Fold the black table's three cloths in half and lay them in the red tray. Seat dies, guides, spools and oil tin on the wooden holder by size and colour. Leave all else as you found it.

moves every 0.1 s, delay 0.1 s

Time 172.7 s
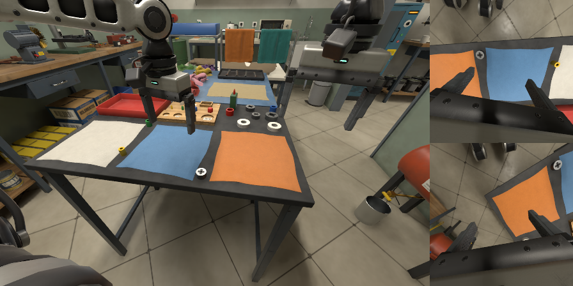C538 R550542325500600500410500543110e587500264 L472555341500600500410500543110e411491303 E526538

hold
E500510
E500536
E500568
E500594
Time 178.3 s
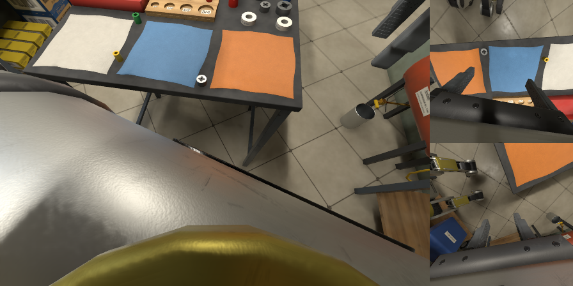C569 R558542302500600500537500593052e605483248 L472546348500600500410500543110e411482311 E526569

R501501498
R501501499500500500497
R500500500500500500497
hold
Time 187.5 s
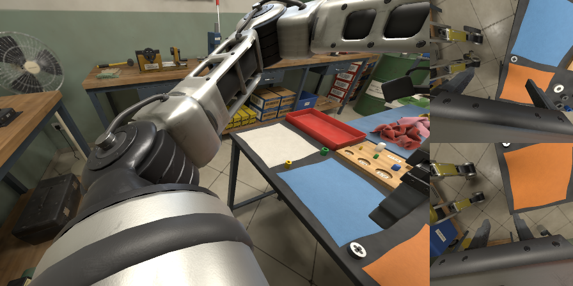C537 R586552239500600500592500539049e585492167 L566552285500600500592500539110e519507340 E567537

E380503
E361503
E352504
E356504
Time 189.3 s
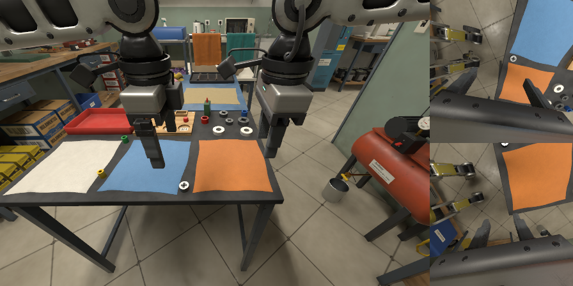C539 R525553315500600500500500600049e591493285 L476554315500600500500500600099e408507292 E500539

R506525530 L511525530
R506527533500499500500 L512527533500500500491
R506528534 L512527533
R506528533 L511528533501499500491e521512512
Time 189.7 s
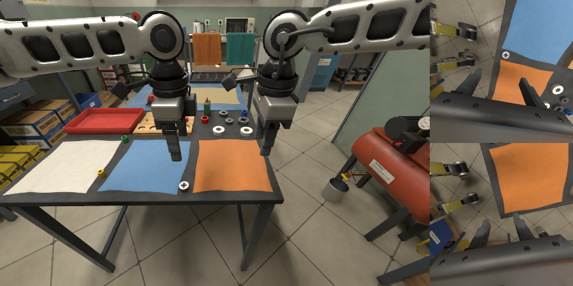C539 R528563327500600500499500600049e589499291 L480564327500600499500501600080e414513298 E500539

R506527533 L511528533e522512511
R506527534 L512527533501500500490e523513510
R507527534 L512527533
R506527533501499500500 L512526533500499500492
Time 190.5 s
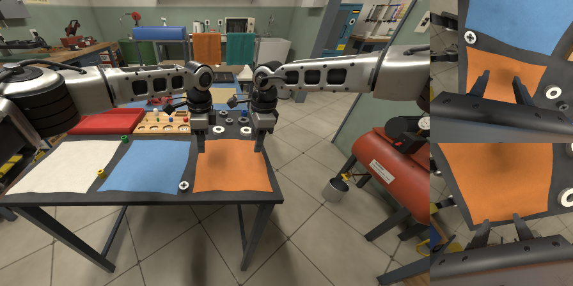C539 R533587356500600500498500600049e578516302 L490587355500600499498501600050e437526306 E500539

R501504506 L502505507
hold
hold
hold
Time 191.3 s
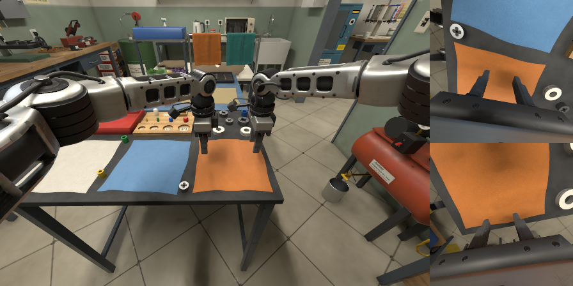C539 R534592359500600500498500600049e576519303 L491592359500600500498500600050e441530307 E500539

R502523500 L502522499
R501523500 L503523499
R501523499 L502523500
R502520499 L502520500e505508500
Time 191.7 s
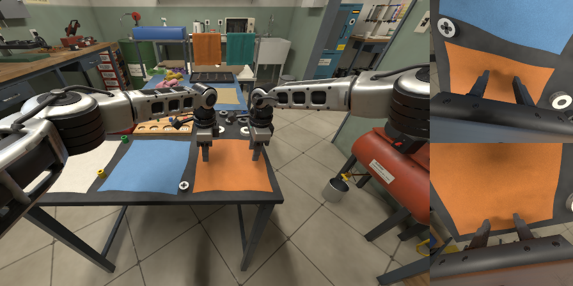C539 R534601359500600500498500600049e575523304 L492601358500600500498500600050e442534307 E500539

R502515500 L501515500
R501509500 L501509500
R500504500
hold
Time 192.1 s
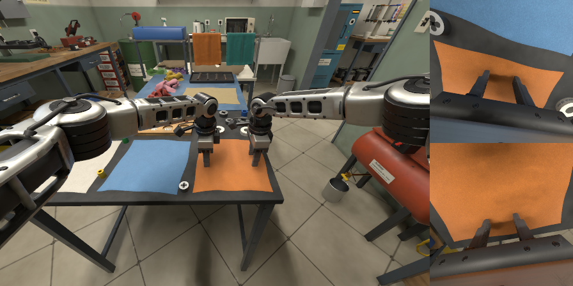C539 R535607359500600500498500600049e575527304 L492607358500600500498500600050e444537307 E500539

R500500500 L500500500
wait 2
R500501500 L500501500
R500502500 L500502500
L500502500
R500501500 L500502500
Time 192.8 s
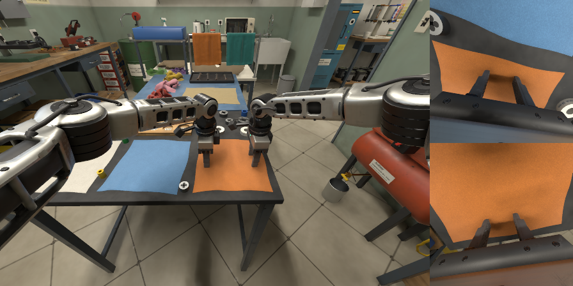C539 R535608359500600500498500600049e575527304 L492608358500600500498500600050e444538307 E500539

R500501500
R500502500 L500501500
L500502500
R500501500
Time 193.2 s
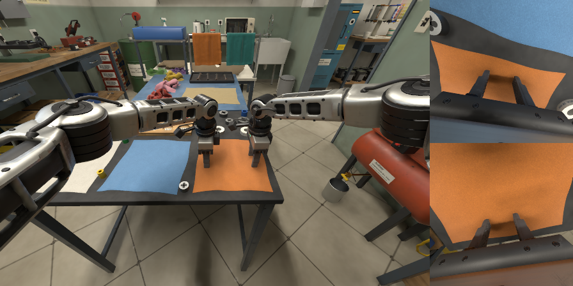C539 R535608359500600500498500600049e575528305 L492608358500600500498500600050e444538307 E500539

R500501500 L500501500
R500502500 L500501500
hold
R500501500 L500502500
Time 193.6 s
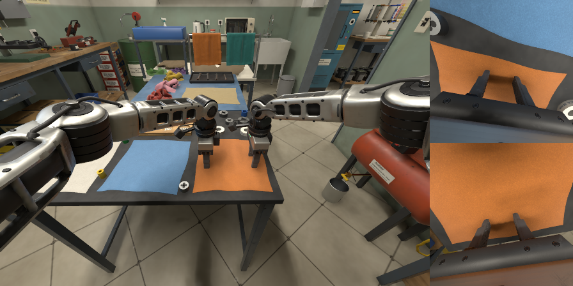C539 R535609359500600500498500600049e575528305 L492609358500600500498500600050e444539307 E500539

hold
hold
hold
R500502500
hold
R500503500
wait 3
R500502500
R500502500500501501494 L500502500500500500492
hold
R500503500500500500500
hold
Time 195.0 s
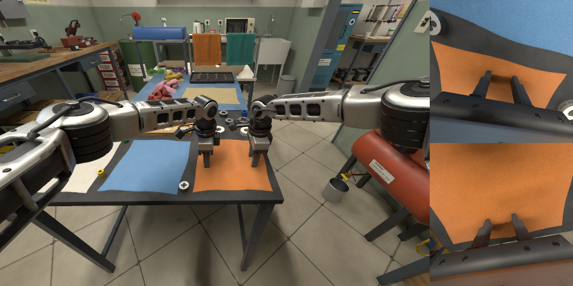C539 R535609359499600500499500600043e575528305 L492609358500600500498500600042e444539307 E500539

R500503500500500500494 L500503500500500500495
hold
hold
R500502500
R500502500500500500494 L500502501500500500494
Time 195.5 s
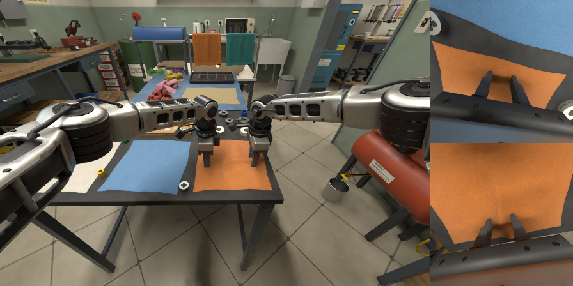C539 R535609359500600500499500600038e575528305 L492609358500600500498500600038e444539307 E500539

hold
R500503501
hold
R500503501500500500494 L500503501500500499494
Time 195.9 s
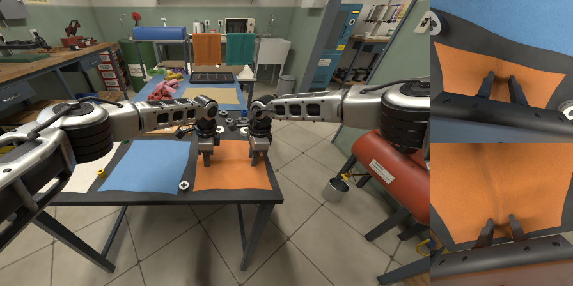C539 R535609359500600500499500600033e575528305 L492609358500600500498500600032e444539307 E500539

hold
R500502500 L500503500500500500500
R500503500
R500503500500500500494 L500503500500500500494
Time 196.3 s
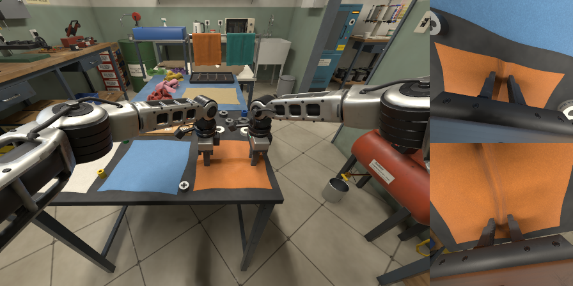C539 R535609359500600500499500600027e575528305 L492609358500600500498500600026e444539307 E500539

hold
hold
hold
R500503501500500500494 L500502501500500500494
hold
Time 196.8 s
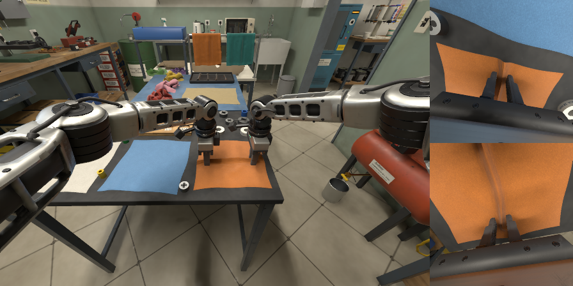C539 R535609359500600500499500600016e575528305 L493609358500600500498500600016e444539307 E500539

L500503501
hold
R500503500500500500494 L500503500500500500495
hold
hold
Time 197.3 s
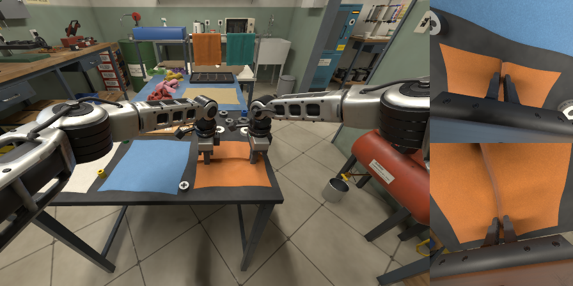C539 R535609359500600500499500600010e575528305 L493609358500600500498500600011e444539307 E500539

R501504501
R501504501500500500497 L500503501499500500496
hold
R500503500 L500503500500500500503
hold
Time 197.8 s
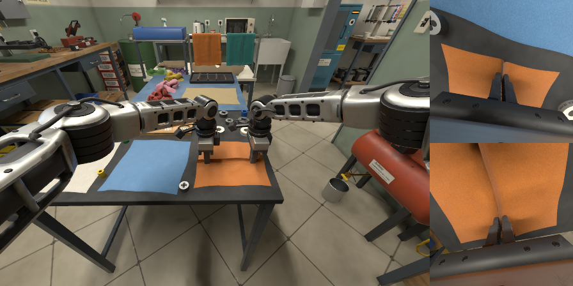C539 R535609359500600500499500600006e575528305 L493609358500600500498500600004e445539307 E500539

R500503500500500500495 L500503500500500500495
hold
R501504500
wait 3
L500504500
hold
hold
R500500500 L500500500
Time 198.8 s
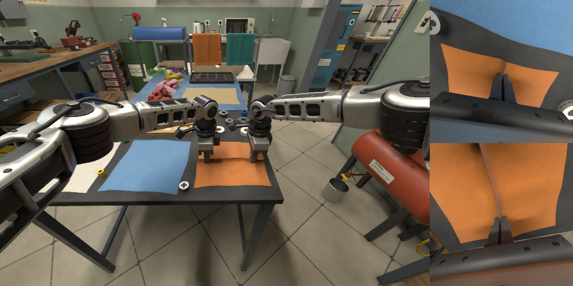C539 R535609359500600501499499600002e575528305 L493609359500600500498500600002e444539307 E500539

R500495500 L500496500
R501487500 L500488500
R501480500 L500480500
R500477500 L500476500
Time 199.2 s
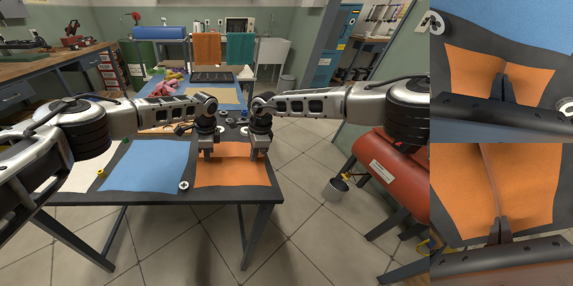C539 R535605359500600500499500600002e576527304 L493605358500600500498500600002e444538307 E500539

R499476500 L499476500
R500475500 L499475500
R500475500499500500500 L500475500
R500475500 L500475499499501500500
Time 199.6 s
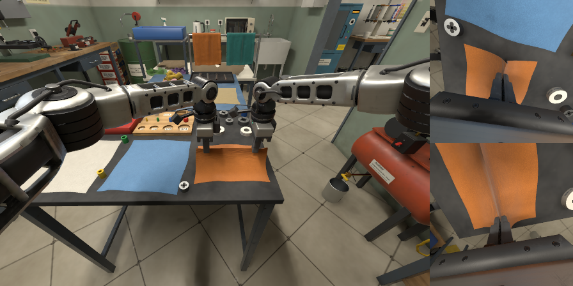C539 R535594359500600500499500600002e577522303 L492594358500600500498500600002e442532307 E500539

R500475500 L500475500e501484499
R500475500 L500476500
R500476499 L500476499
R499477497 L499477497
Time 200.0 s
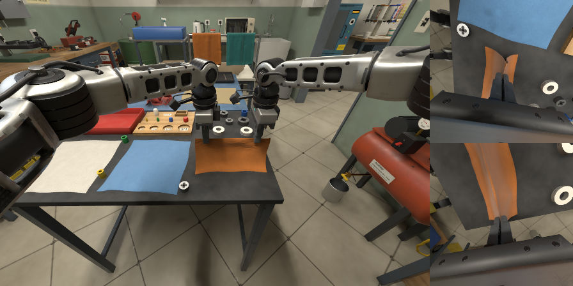C539 R535584359500600500499500600002e577517302 L492584358500600499499501600002e442526307 E500539

R498479494 L498479494
R496482489 L496481490
R494483485 L493483486
R493484483 L493484483
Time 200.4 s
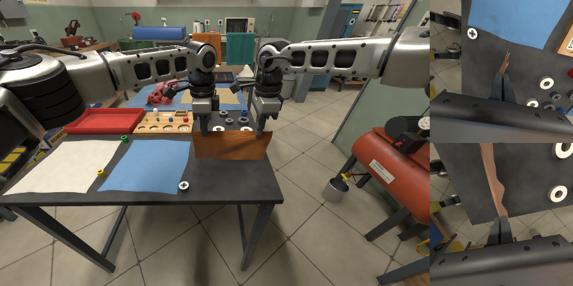C539 R533575355500600500499500600002e579512300 L491575355500600500499500600002e439522306 E500539

R493485482e504485493 L493486481
R493486481 L493486481
R492486481 L492486482e483488494
R492485482 L492485482
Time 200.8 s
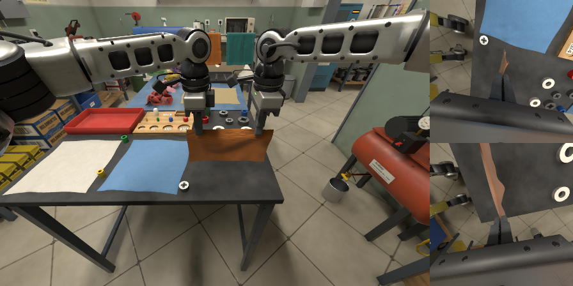C539 R530568347500600500499500600002e581506297 L488568347500600500499500600002e431518304 E500539

R493485482 L493486481
R493486481 L493486482500501500500
R493486481 L492485482
R492485481 L492485482
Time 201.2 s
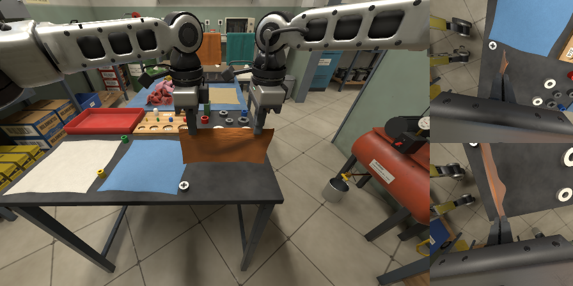C539 R527562339500600500499500600002e583501294 L485562339500600500500500600002e424513302 E500539

R492485481 L493486481
R493485482 L493486481
R493486482500501500500 L493485482
R493487482 L493486483
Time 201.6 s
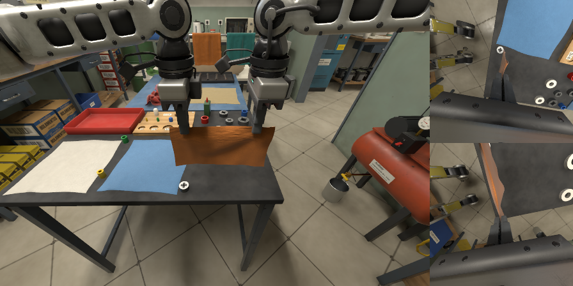C539 R524555331500600500499500600002e584497292 L482555331501600500500500600002e418510299 E500539

R494488484 L493488484
R495490488 L495491488
R497494493 L497494493
R499497497 L499497497
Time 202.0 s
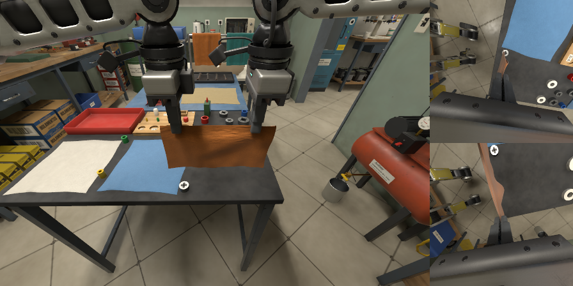C539 R521550325500600500500500600002e584494290 L479550325501600500500500600002e414508296 E500539

hold
hold
hold
hold
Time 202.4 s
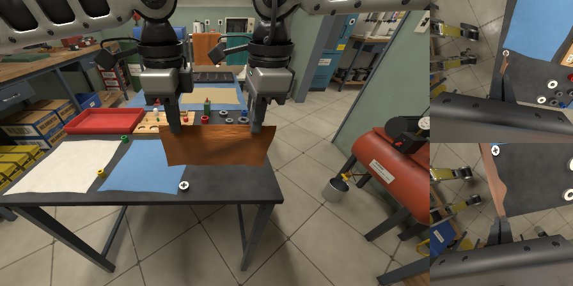C539 R521550324500600500500500600002e584493289 L479550324500600500500500600002e414508296 E500539

hold
hold
hold
hold
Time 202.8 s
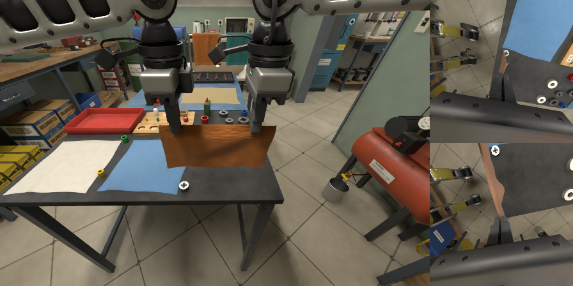C539 R521550324500600500500500600002e584493289 L479550324500600500500500600002e414508296 E500539

hold
hold
hold
hold
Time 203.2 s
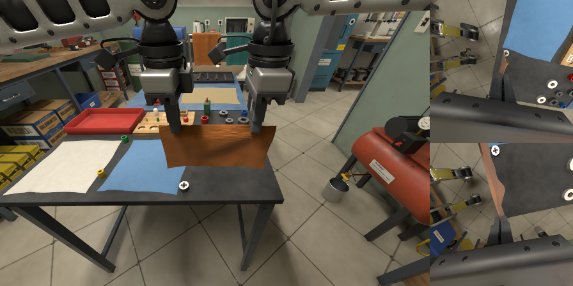C539 R521550324500600500500500600002e584493289 L479550324500600500500500600002e414508296 E500539

hold
hold
hold
hold
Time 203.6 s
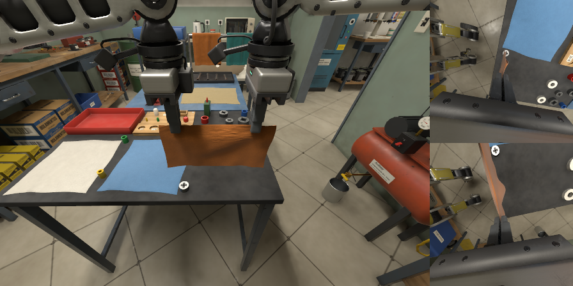C539 R521550324500600500500500600002e584493289 L479550324500600500500500600002e414508296 E500539

hold
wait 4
B500500501
B500500506
B501500515
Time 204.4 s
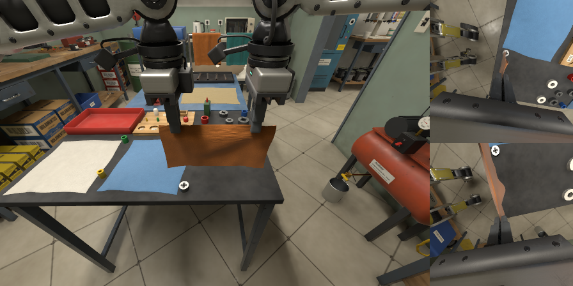C539 R521550324500600500500500600002e584493289 L479550324500600500500500600002e414508296 E500539

B502500524
R499500500 L499500500 B503500531
B503500539
R499500500 L499500500 B503500546
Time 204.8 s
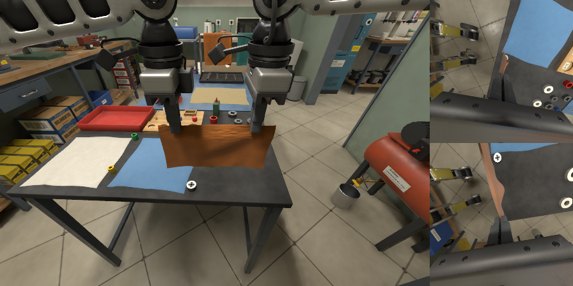C539 R521550324500600500500500600002e584493289 L479550324500600500500500600002e414508296 E500539

B503500553
B504500559
B505501564
B505501569
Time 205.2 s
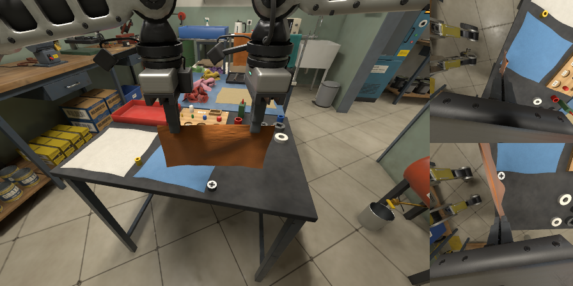C539 R521550324500600500500500600002e584493289 L479550324500600500500500600002e413508296 E500539

L499500500 B505500574
R499500500 B505500577
B506500579
B506501581
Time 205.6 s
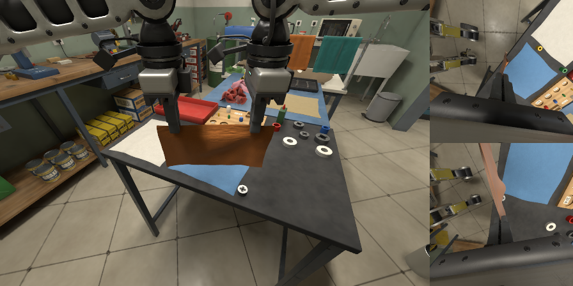C539 R521550324500600500500500600002e584493289 L478550324501600500500500600002e413508296 E500539

R500500500500499500500 B506501583
B506500583
B506500581
B505500579
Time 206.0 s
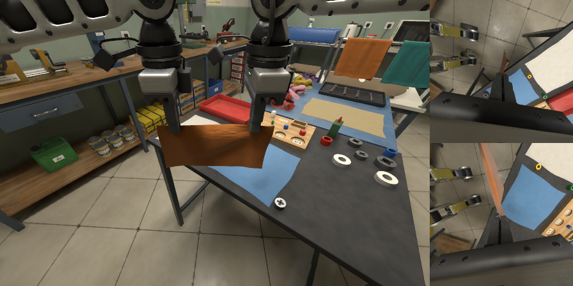C539 R521550324500600500499500600002e584493290 L479550324501600500500500600002e413508296 E500539

B505501577
B505501575
B505500571
B505500565
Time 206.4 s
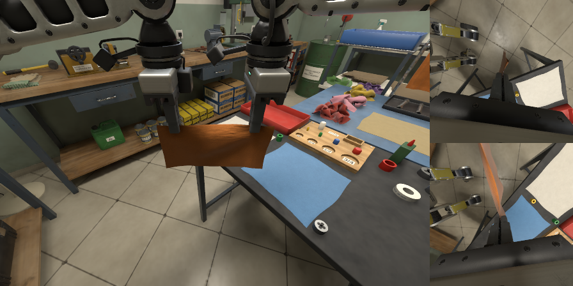C539 R521550324500600500499500600002e584493290 L479550324501600500500500600002e413508296 E500539

B504500559
B504500554
B503500548
R501500500 B503500540
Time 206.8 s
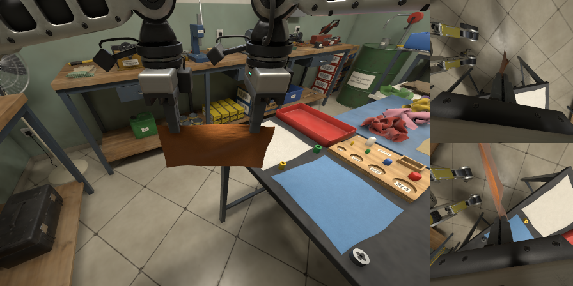C539 R521550324500600500499500600002e584493290 L479550324501600500500500600002e413508296 E500539

L501500500 B502500532
B502500525
R501500500 B501500517
R501500500500501500500 L501500500 B501500508
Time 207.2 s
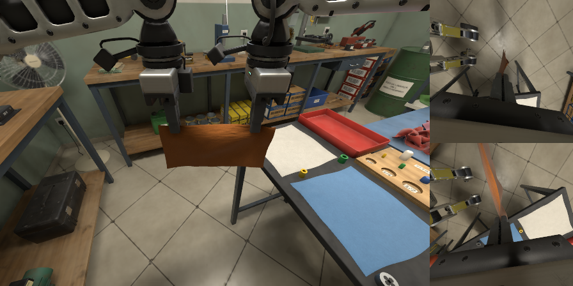C539 R521550324500600500499500600002e584494289 L479550324501600500500500600002e413508296 E500539

Le501496499 B504500502
B513500500
B525500500
R500501502 B537500500
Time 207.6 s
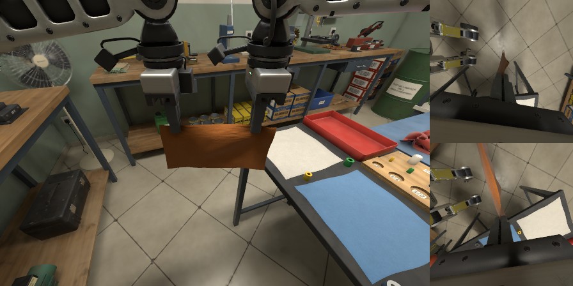C539 R521550324500600500500500600002e584494290 L479550324500600500500500600002e414507296 E500539

B548500501
B556500501
B561500501
B563500501
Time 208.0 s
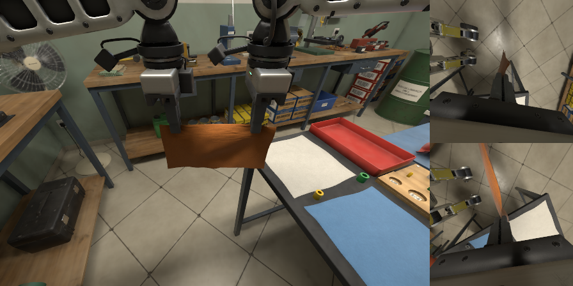C539 R521550324500600500500500600002e584494290 L479550324500600500500500600002e414507296 E500539

B564500501
B561500500
B556500500
B549500501
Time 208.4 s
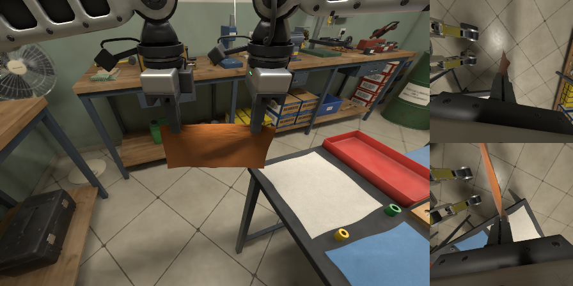C539 R521550324500600500500500600002e584493289 L479550324500600500500500600002e414507295 E500539

B540500501
B529500500
B516500500
B505500499
